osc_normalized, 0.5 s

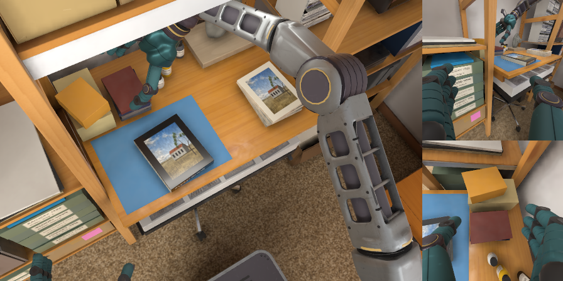R 945 5 147, 17 65 -74, 99 -9 14, 175, tips 0 -103 232, 37 100 235, 0 100 235, -37 100 235. L 487 354 54, 82 -57 -7, -57 -82 3, 202, tips 0 120 232, 37 -117 234, 0 -117 234, -37 -117 234. Camera 243 171 1173, 33 -26 -91, -51 -86 6

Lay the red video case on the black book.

[0.012, 0.061, -0.317, -0.001, 0.001, 0.014, -0.74, 0.000, 0.000, 0.000, 0.000, 0.000, 0.000, 0.000, 0.000, 0.000, 0.000, 0.000, 0.000, -0.001, 0.001, 0.000, 0.000, 0.000, 0.001, -1.00, 0.000, 0.000, 0.000, 0.000, 0.000, 0.000, 0.000, 0.000, 0.000, 0.000, 0.000, 0.000]
